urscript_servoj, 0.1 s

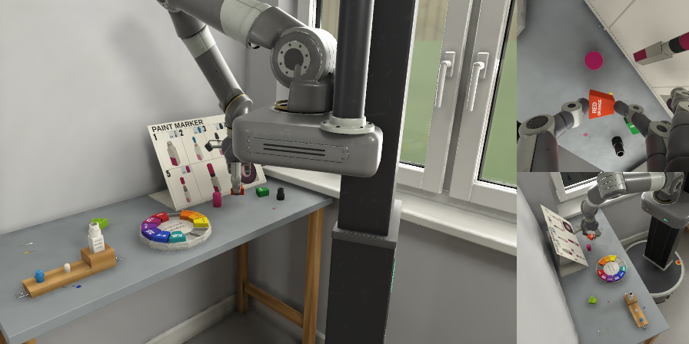R joints 6 61 -41 122 -79 -36 139, 368 -326 75, 4 -11 -99, 35 -93 11, 37, tips 0 -33 175, 30 109 169, 0 27 177, -30 106 171. Torso joints 859. Camera -166 835 541, 35 -88 -31, -93 -37 1
servoj([0.1130, 1.0635, -0.7237, 2.1288, -1.3751, -0.6277, 2.4343])
rq_move(193)
set_thumb([0.000, -0.033, 0.175])
set_index([0.030, 0.109, 0.169])
set_middle([0.000, 0.027, 0.177])
set_ring([-0.030, 0.106, 0.171])
set_torso([0.859])

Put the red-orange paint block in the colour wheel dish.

servoj([0.0476, 1.0109, -0.7543, 2.1944, -1.3015, -0.6449, 2.1215])
rq_move(218)
set_thumb([0.000, -0.023, 0.173])
set_index([0.030, 0.103, 0.173])
set_middle([0.000, 0.014, 0.173])
set_ring([-0.030, 0.108, 0.170])
